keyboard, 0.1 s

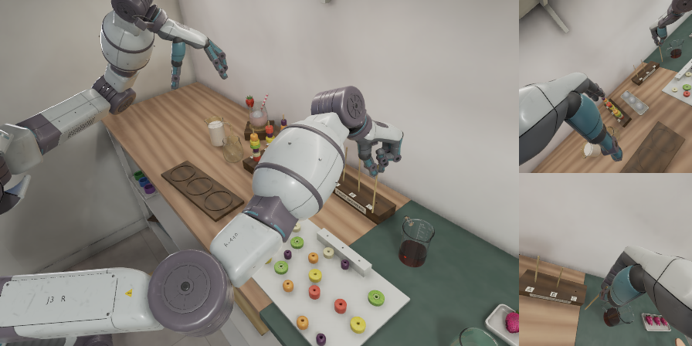R 243 542 698, 7 100 3, 94 -8 32, 0, tips 21 47 153, 25 68 155, 9 54 86. L -214 357 955, 0 100 0, -95 0 -32, 119, tips 22 14 152, 30 -130 154, 6 -130 154. Base. Camera 756, -7 60 80, 99 11 0

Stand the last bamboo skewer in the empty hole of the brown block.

R> d7 f1 w14
